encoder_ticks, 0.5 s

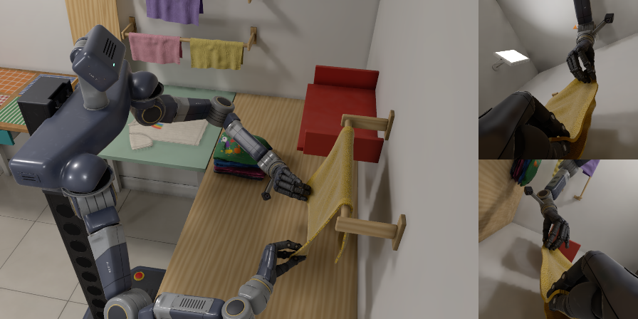R joints 51 53 -45 67 123 -75 -148, 619 -225 1069, 85 50 -14, -47 85 22, 0, tips 13 42 126, 22 51 126, 2 51 127, -13 47 122, -28 49 109. L joints 38 66 -95 75 30 40 -27, 620 -4 1068, 85 -52 6, 47 72 -51, 0, tips 15 -37 125, 22 -51 126, 3 -47 126, -12 -47 122, -28 -88 110. Torso joints 560. Base. Camera 591 -945 1982, -13 75 -64, 99 17 0
2627,2652,1536,2807,3446,1193,360,0,13,42,126,22,51,126,2,51,127,-13,47,122,-28,49,109,2486,2798,963,2904,2392,2504,1738,0,15,-37,125,22,-51,126,3,-47,126,-12,-47,122,-28,-88,110,560,0,0,2048

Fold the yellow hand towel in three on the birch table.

2670,2624,1524,2870,3450,1194,523,0,19,81,107,19,29,115,5,37,120,-13,48,122,-28,49,109,2546,2794,944,3013,2432,2425,1806,0,20,-73,106,19,-31,116,5,-37,120,-12,-48,122,-28,-89,110,560,0,0,2048
